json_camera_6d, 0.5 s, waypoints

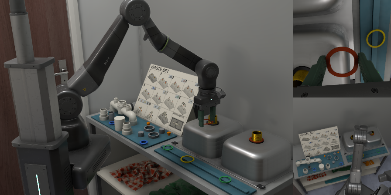R 252 102 1568, 4 95 32, -80 23 -55, 54. Base. Camera 781, -5 -94 -33
{"arm": {"position": [0.252, 0.102, 1.568], "rotation": [0.592, 0.236, -0.770, -0.805, 0.225, -0.549], "gripper": 0.054}, "base": [0.000, 0.000, 0.000]}

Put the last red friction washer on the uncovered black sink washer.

{"arm": {"position": [0.294, 0.066, 1.664], "rotation": [0.593, 0.239, -0.769, -0.804, 0.228, -0.549], "gripper": 0.054}, "base": [0.000, 0.000, 0.000]}
